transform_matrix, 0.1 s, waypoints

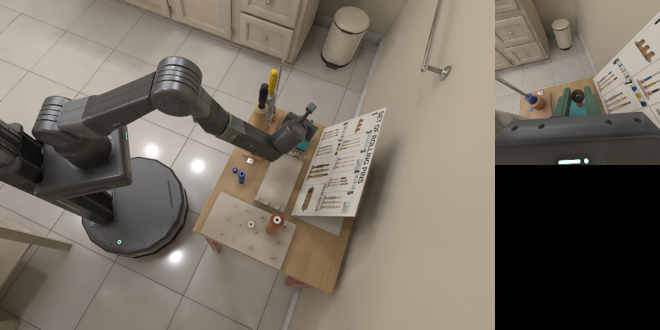R 825 -69 202, 57 52 -63, 67 -74 0, 23. Base. Camera 454 -541 1092, 13 36 -92, 97 -24 4
matrix: 0.469 0.672 0.573 0.825 0.424 -0.741 0.521 -0.069 0.775 -0.002 -0.632 0.202; gripper: 0.023
base: 0.000 0.000 0.000

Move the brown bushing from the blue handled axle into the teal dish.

matrix: 0.460 0.716 0.525 0.821 0.469 -0.698 0.541 -0.051 0.754 -0.002 -0.656 0.092; gripper: 0.018
